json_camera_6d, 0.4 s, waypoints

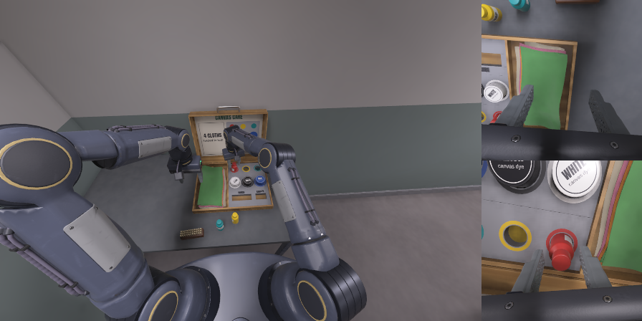R -38 21 917, 0 66 75, -95 24 -21, 44. L -203 78 659, -1 65 76, -100 3 -4, 69. Base. Head -3 49. Camera 780, 0 -66 -75
{"right": {"position": [-0.038, 0.021, 0.917], "rotation": [0.316, 0.715, -0.624, -0.949, 0.239, -0.207], "gripper": 0.044}, "left": {"position": [-0.203, 0.078, 0.659], "rotation": [0.051, 0.756, -0.653, -0.999, 0.035, -0.038], "gripper": 0.069}, "base": [0.000, 0.000, 0.000], "head": [-0.049, 0.851]}

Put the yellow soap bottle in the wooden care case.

{"right": {"position": [-0.038, 0.003, 0.880], "rotation": [0.308, 0.719, -0.623, -0.951, 0.233, -0.202], "gripper": 0.048}, "left": {"position": [-0.202, 0.078, 0.658], "rotation": [0.064, 0.756, -0.651, -0.998, 0.046, -0.045], "gripper": 0.069}, "base": [0.000, 0.000, 0.000], "head": [-0.047, 0.851]}
